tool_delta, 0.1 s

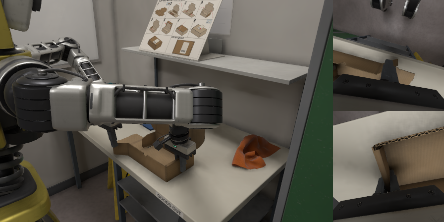R 54 525 721, 8 99 7, -69 1 72, 9. L -208 481 815, 15 99 -5, -67 14 73, 0. Base. Camera 550, 0 39 92, 100 0 0

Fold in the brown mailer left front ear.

R501501503500500500491 L493514527500500500500 B500500500
